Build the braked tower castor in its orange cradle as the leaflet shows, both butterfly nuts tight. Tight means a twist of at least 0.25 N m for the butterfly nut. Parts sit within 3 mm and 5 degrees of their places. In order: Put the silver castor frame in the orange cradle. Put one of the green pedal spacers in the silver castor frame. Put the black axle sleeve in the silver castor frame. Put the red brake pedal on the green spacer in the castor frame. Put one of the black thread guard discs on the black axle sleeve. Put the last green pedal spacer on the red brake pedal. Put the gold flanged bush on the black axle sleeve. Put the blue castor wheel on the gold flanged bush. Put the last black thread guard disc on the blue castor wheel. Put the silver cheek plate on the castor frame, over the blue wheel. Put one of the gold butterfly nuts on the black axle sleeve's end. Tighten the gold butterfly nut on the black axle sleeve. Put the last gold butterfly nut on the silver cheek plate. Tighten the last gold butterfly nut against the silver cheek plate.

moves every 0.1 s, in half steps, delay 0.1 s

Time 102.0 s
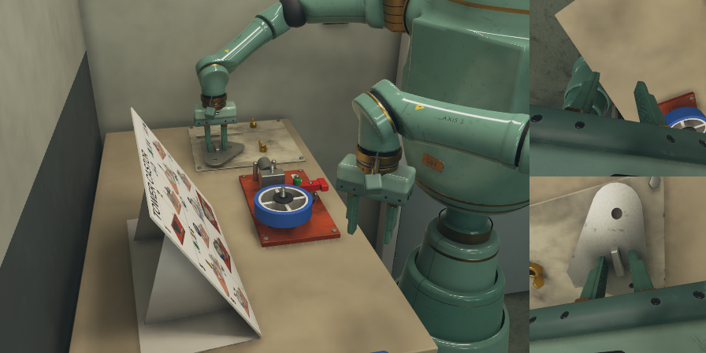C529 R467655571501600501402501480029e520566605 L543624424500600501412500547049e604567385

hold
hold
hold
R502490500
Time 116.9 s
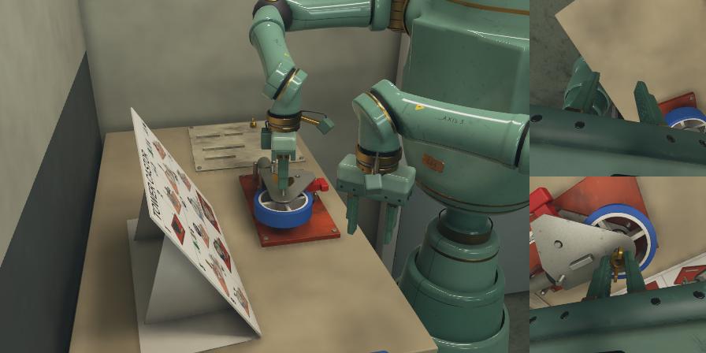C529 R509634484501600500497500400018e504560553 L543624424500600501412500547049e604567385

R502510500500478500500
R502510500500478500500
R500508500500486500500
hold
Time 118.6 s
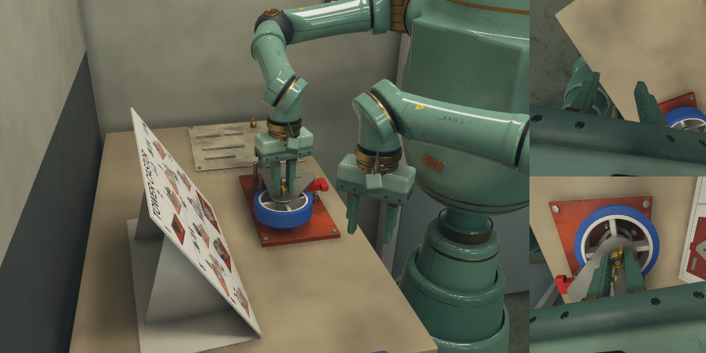C529 R510638484500600500404500472018e505569554 L543624424500600501412499547049e604567385

R498502498498610500500
R498502498498610502500e507534505
R500502498498610502500
R500502500498610500500
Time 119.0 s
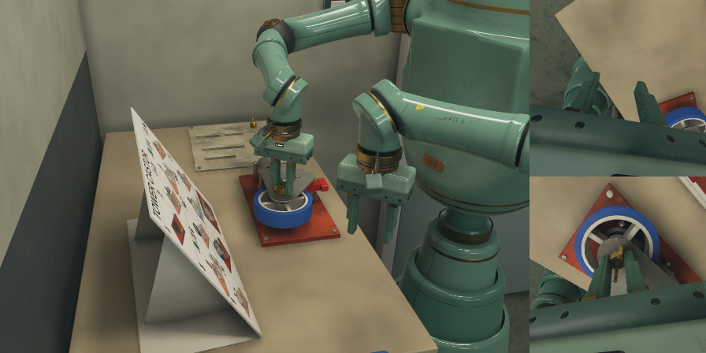C529 R509638484500600500413500549018e506575555 L543624424500600501412499547049e604567385

R500502500498612500500
R500502500500610500500
R500502500500610500500
R500502500498610500500e506516501
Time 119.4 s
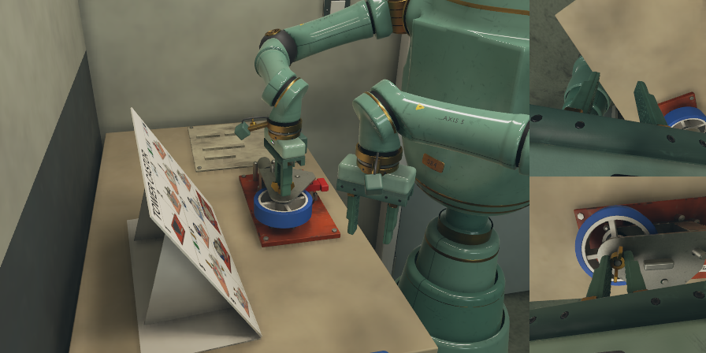C529 R509638484500600500476500597018e508581556 L543624424500600501412499547049e604567385

R500502500498610500500e502504500
R500502500500610500500e500498500
R500502500500610500500e500498500
R500502500500608500500
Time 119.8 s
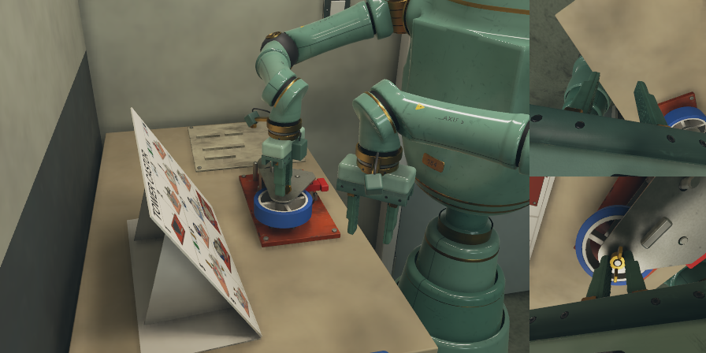C529 R509638484500600500553500585018e508582556 L543624424500600501412499547049e604567385

R500502502500610500500e500502500
R500502502500610500500
R502502500500610500500
R502502500498608500500
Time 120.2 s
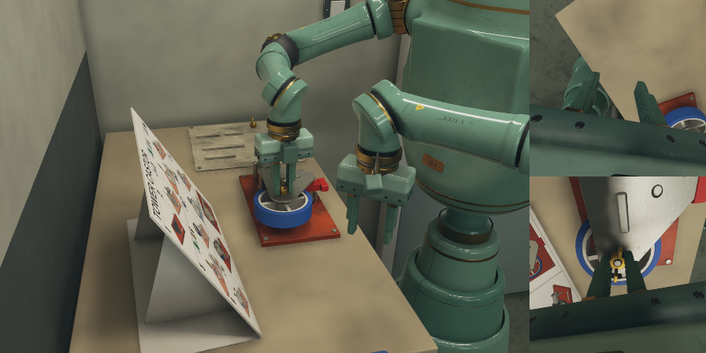C529 R509638484500600500599500510018e509585555 L543624424500600501412499547049e604567385

R502502500498602500500
R502502500500566500500
hold
hold
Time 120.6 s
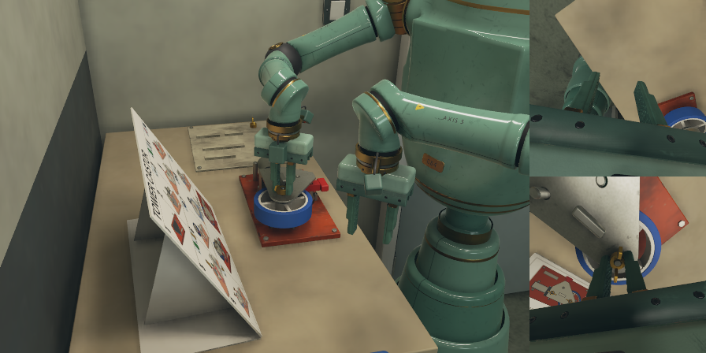C529 R509638484500600500593500462018e511589555 L543624424500600501412499547049e604567385

hold
R502502500500500500515
R502502500500500500513
hold
hold
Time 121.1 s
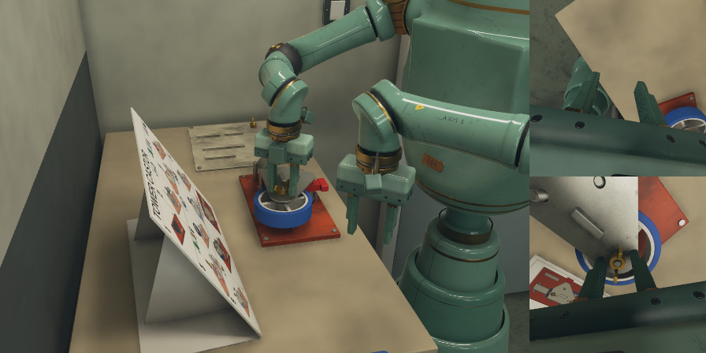C529 R509639484500600500592500462031e511589555 L543624424500600501412500547049e604567385

R502482502500490500500
R502456502500476500500
R500452500500450500500
R500474500500416500500
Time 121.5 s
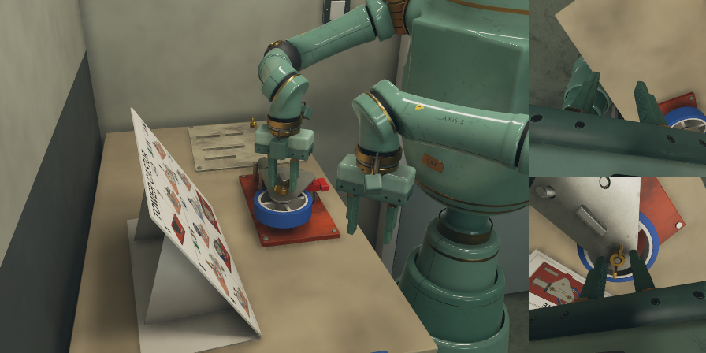C529 R510635484500600500595500469031e510586555 L542624424500600501412500547049e604567385

R500494500500396500500
R500498500500390500500
R500498500500390500500
R500498500500388500500
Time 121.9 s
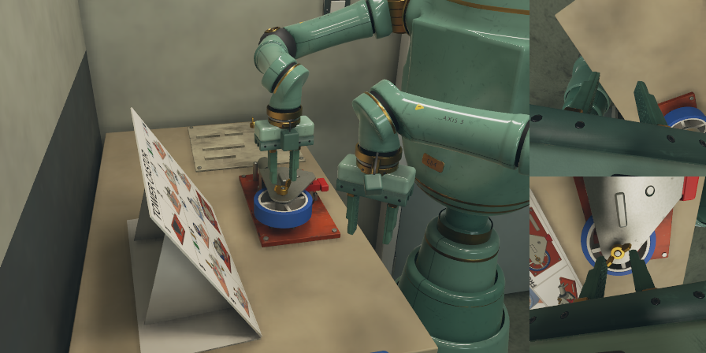C529 R509632484500600500593500538031e507579556 L542624424500600501412500547049e604567385

R500498500500388500500
R500498502500388500500
R502500502500388500500
R502500500500388500500
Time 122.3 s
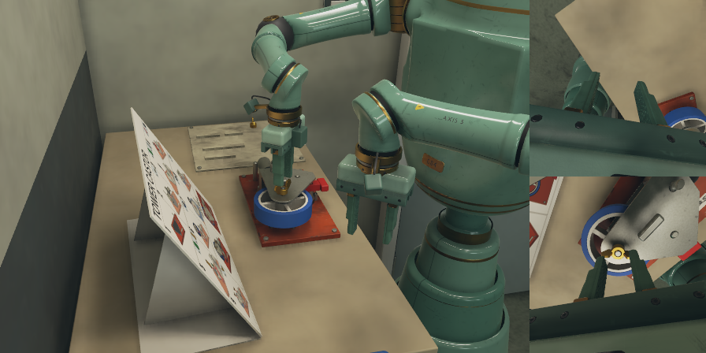C529 R509631484500600500536500593031e505572556 L543624424500600501412500547049e604567385

R500498500500390502500
R500498500500388502500
R502498502500388500500
R502498500502388500500
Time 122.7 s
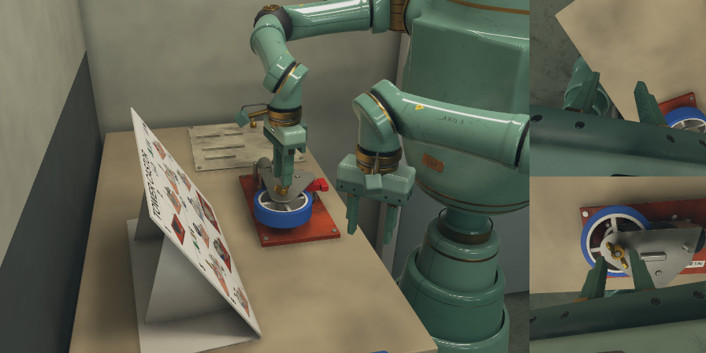C529 R509631484500600500455500589031e505566555 L543624424500600501412500547049e604567385

R500500500502388500500
R500500500500390500500
R500498500500388500500
R502498502500388500500
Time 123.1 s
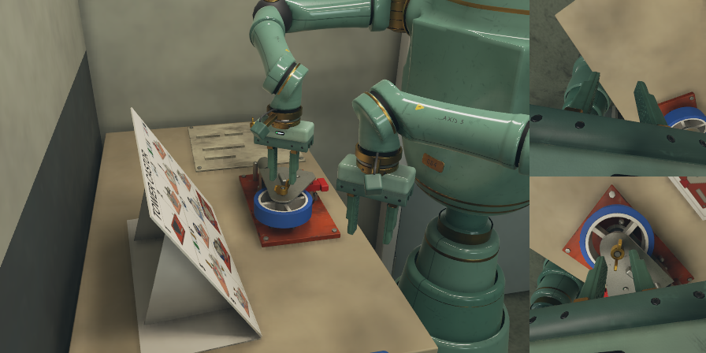C529 R509632484500600500402500518031e504559554 L543624424500600501412500547049e604567385

R502498500500388500500
R500498500500390500500
R500500500502388500500
R500500502502388500500
